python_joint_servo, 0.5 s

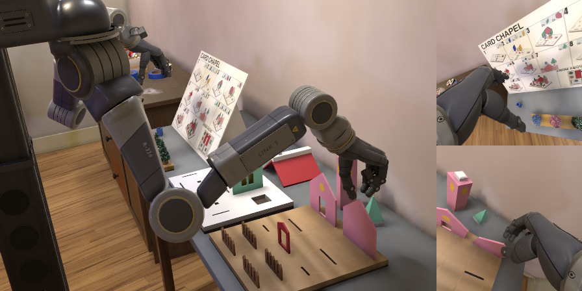R joints 59 39 -49 91 34 -78 -3, 539 -357 134, 0 1 -100, 100 1 0, 18, tips 15 30 125, 24 63 125, 6 63 125, -10 41 66, -21 40 59. L joints 99 39 -49 120 42 -101 3, 331 469 224, 0 0 -100, -91 -43 0, 96, tips 15 12 123, 21 -106 124, 4 -106 125, -13 -107 122, -28 -104 102. Torso joints 617. Base. Camera -2 -1113 635, 29 88 -39, 93 -35 -9
right.servo_j([1.033, 0.680, -0.854, 1.580, 0.592, -1.357, -0.053])
right.gripper.move(0.018)
right.move_thumb(0.015, 0.030, 0.125)
right.move_index(0.024, 0.063, 0.125)
right.move_middle(0.006, 0.063, 0.125)
right.move_ring(-0.010, 0.041, 0.066)
right.move_little(-0.021, 0.040, 0.059)
left.servo_j([1.725, 0.674, -0.859, 2.098, 0.728, -1.769, 0.060])
left.gripper.move(0.096)
left.move_thumb(0.015, 0.012, 0.123)
left.move_index(0.021, -0.106, 0.124)
left.move_middle(0.004, -0.106, 0.125)
left.move_ring(-0.013, -0.107, 0.122)
left.move_little(-0.028, -0.104, 0.102)
torso.move(0.617)
base.move(0.000, 0.000, 0.000)

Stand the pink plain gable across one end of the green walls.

right.servo_j([1.043, 0.618, -0.871, 1.543, 0.559, -1.283, -0.090])
right.gripper.move(0.015)
right.move_thumb(0.015, 0.032, 0.125)
right.move_index(0.024, 0.061, 0.125)
right.move_middle(0.006, 0.061, 0.125)
right.move_ring(-0.010, 0.041, 0.065)
